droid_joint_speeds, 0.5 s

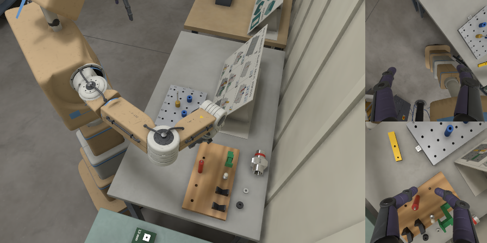R joints 101 79 -109 96 -75 17 104, 313 -468 180, 2 29 -96, 100 5 4, 36, tips 0 -26 146, 0 26 146. L joints 135 28 -107 107 -84 39 -104, 346 217 397, 0 0 -100, 0 -100 0, 126, tips 0 75 146, 0 -74 147. Torso joints 666. Base. Camera -56 -906 1207, 30 46 -84, 84 -55 0

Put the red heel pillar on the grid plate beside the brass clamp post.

[-0.16, 0.08, -0.06, -0.55, 0.04, 0.21, -0.41, 0.72, 0.000, 0.000, 0.000, 0.000, 0.000, 0.000, 0.00, 0.00, 0.00, 0.00, 0.00, 0.00, 0.00, 0.00, 0.000, 0.000, 0.000, 0.000, 0.000, 0.000, 0.000, 0.000, 0.000, 0.000]
